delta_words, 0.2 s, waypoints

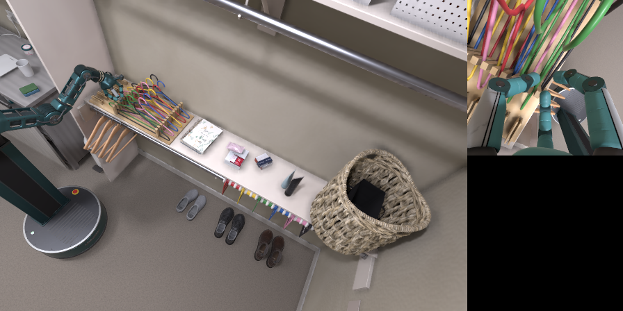R -507 1167 1099, 37 93 -5, -42 12 -90, 26, tips 0 -18 152, 20 11 152, -20 12 153. Base. Camera 2320, 11 83 54, 99 -14 0

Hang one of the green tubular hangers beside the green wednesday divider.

R right 8 down 25 near 5 tipaway 0 open 1t500500500i500500500m500500500 B500500500
